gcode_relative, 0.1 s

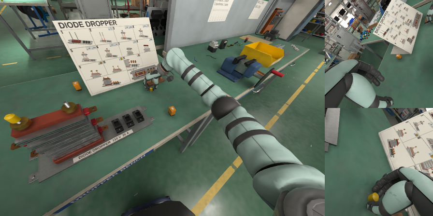R 689 -136 13, 0 0 -100, 45 89 0, 17, tips 13 24 104, 20 55 105, 5 53 105. L 466 370 322, 0 0 -100, -98 20 0, 33, tips 12 -17 105, 20 -62 105, 5 -62 106. Base. Camera 235 -26 397, 60 -26 -76, -29 -95 9

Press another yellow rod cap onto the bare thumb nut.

T1 G91 G1 X0.0 Y0.0 Z0.0 A0.0 B0.0 C0.0 S10.2
T1 M100 (thumb) 0.0 1.3 0.0
T1 M100 (index) 0.0 -1.7 0.0
T1 M100 (middle) 0.0 -1.5 0.0
T2 G91 G1 X0.0 Y0.0 Z0.0 A0.0 B0.0 C0.0 S33.4
